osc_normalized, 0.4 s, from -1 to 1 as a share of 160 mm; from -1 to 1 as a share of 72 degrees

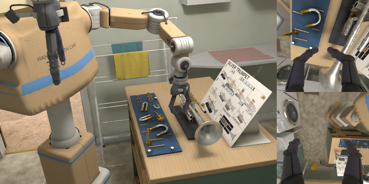R 297 -259 569, 0 0 -100, -57 82 0, 126, tips 0 -74 146, 0 74 147. L 426 297 158, -1 1 -100, 63 78 0, 24, tips 0 20 146, 0 -20 147. Base. Camera 728 -716 784, -40 80 -44, 91 42 -6

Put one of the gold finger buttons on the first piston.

[0.000, -0.005, -0.001, 0.000, 0.000, 0.000, -1.00, 0.000, 0.000, 0.000, 0.000, 0.000, 0.000, -0.015, -0.450, -0.335, 0.000, -0.002, 0.301, 0.61, 0.000, 0.000, 0.000, 0.000, 0.000, 0.000, 0.000, 0.000, 0.000]
